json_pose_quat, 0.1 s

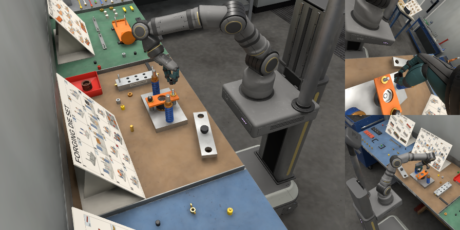R 433 -26 147, -1 0 -100, -56 83 0, 6, tips 13 26 105, 13 51 105, 5 38 52. Base. Camera 692 847 825, -20 -70 -69, -94 33 -5
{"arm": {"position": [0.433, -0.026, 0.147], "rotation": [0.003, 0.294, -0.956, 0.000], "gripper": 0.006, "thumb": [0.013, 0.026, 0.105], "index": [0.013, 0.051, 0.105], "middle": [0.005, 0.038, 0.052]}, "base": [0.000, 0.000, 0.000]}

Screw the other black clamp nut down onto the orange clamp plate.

{"arm": {"position": [0.430, -0.031, 0.124], "rotation": [0.005, 0.309, -0.951, 0.004], "gripper": 0.000, "thumb": [0.014, 0.038, 0.101], "index": [0.015, 0.040, 0.102], "middle": [0.005, 0.038, 0.053]}}
